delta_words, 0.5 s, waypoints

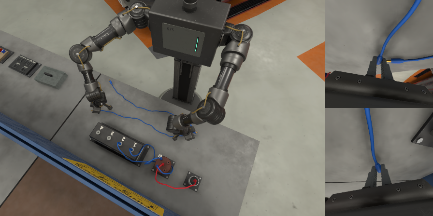R -538 1161 516, -49 87 -1, 1 -1 -100, 13. L 160 1163 336, 48 87 13, -27 1 96, 13. Base. Camera 1191, -4 91 41, 100 4 0

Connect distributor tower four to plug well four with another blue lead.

R right 20 up 72 near 15 tipnear 5 cw 24 tipright 23 close 13 L left 30 up 85 near 37 tipnear 6 ccw 3 tipleft 20 close 13 B500500500
